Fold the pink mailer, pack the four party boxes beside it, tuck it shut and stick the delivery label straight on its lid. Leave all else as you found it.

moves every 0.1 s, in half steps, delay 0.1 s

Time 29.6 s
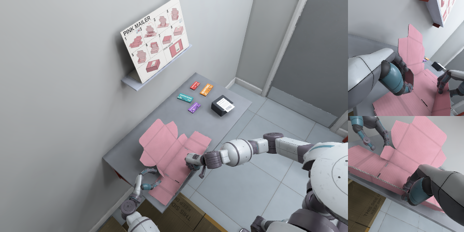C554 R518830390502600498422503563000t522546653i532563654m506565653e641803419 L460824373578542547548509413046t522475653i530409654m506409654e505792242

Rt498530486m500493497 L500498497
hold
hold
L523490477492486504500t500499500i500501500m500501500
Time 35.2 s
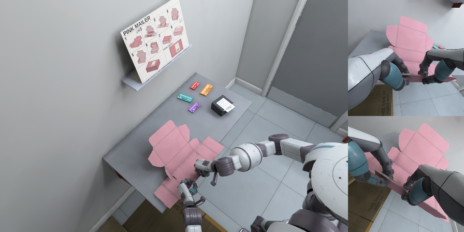C554 R531828380501600498422502562000t523547653i532565654m506564653e649805418 L516825364544567560580500440007t520453651i530428652m506425653e527794200

L483460496
L486456485500504503500t502495499m500499500
R504504498i499482492m500497499 L482456473501506513500t502496499i500499500m500498500
L474468460499510526500t502498499i500497500m500496500
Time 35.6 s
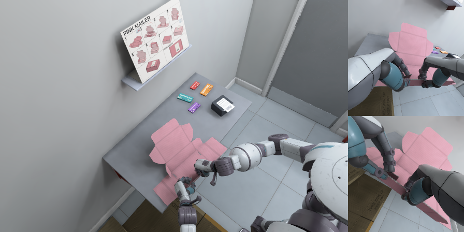C554 R531829380501600498422502562000t523547653i530566654m507564653e649805418 L512817362546568558577502437009t522454651i530427653m505423654e520786199

L470488449499514540500t501507500i500492500m500493500
L469498444497518549500t500508501i500494501m500497500
L469504439498520552500t499512502i500492502m500496501
L469506439498520552500t499509502i500494502
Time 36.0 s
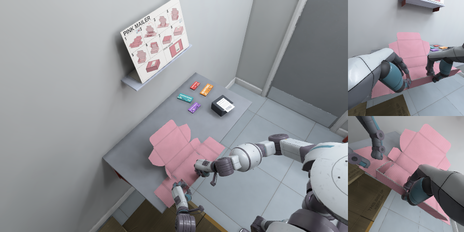C554 R531829380501600498421502562000t523547653i531565654m507564653e650806418 L505815350528581552566524428020t522459651i530420653m505417654e517773189

L471508441498520552500t499510502i500493501m501495501
L470512438500520552500t500505501i500496500m501497500
L468520434504522549500t500505500i500497500m500497500
L466532430509528543500t500503500i500499500m500499500
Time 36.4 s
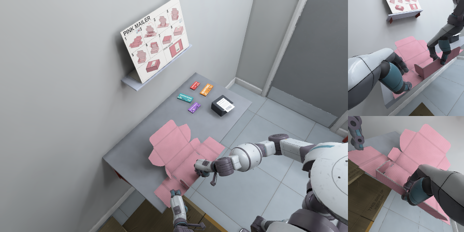C554 R531829380501600498421502562000t523547653i531565654m507564653e649806418 L497817337502586550540545420036t521469653i530412655m506413654e518759179

L463546428519536533500
L463558428524540522500
L465566434528542510500t500501500
L466568440528544502500e487532525
